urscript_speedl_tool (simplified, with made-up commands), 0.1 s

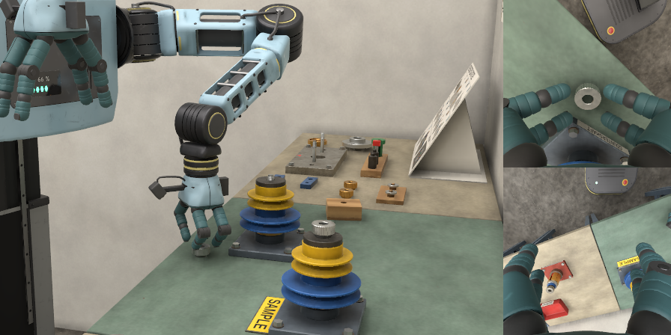R -242 130 884, 0 100 0, 57 0 82, 112, tips 19 -66 131, 19 66 131, -19 66 131, -19 -66 131. L -82 427 1180, 0 100 0, -42 0 91, 31, tips 19 24 110, 19 -24 110, -19 -24 110, -19 24 110. Base. Camera 1302, 0 23 97, 100 -1 0

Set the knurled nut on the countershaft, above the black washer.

right: speedl(in_tool([0.000, 0.000, 0.000, 0.00, 0.00, 0.00]), a=5)
right: rq_move(0)
right: set_thumb([0.000, 0.000, 0.000])
right: set_index([0.000, 0.000, 0.000])
right: set_middle([0.000, 0.000, 0.000])
right: set_ring([0.000, 0.000, 0.000])
left: speedl(in_tool([0.006, 0.001, 0.036, 0.00, 0.00, 0.00]), a=5)
left: rq_move(204)
left: set_thumb([0.000, 0.000, 0.000])
left: set_index([0.000, 0.025, -0.016])
left: set_middle([0.000, 0.025, -0.016])
left: set_ring([0.000, -0.025, -0.016])
set_base([0.000, 0.000, 0.00])
